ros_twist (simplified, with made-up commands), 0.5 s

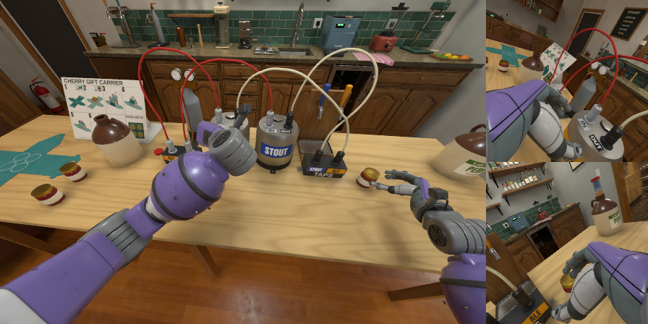R 485 -445 135, 78 35 -52, 44 -90 6, 56, tips 15 11 125, 24 82 125, 7 83 125, -10 40 66. L 586 66 252, 81 -25 -53, -31 -95 -3, 56, tips 15 -11 124, 24 -83 126, 6 -82 125, -10 -40 66. Base. Head 0 46. Camera 164 0 544, 70 0 -72, 0 -100 0

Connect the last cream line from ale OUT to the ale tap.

finished: true
